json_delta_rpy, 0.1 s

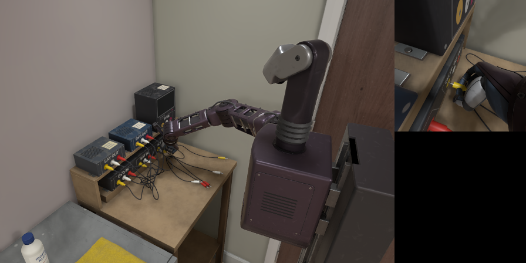R 587 -425 844, 50 18 -85, -19 -93 -31, 1, tips 14 29 89, 16 47 91, 6 37 53, -8 36 47, -18 35 43. Base. Camera 56 538 1619, 30 -80 -51, -93 -37 3

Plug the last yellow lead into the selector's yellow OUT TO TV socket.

{"arm": {"position": {"x": 0.7, "y": 0.2, "z": 0.8}, "rotation": {"roll": -0.1, "pitch": -1.2, "yaw": -0.2}, "grip": 0.00}}
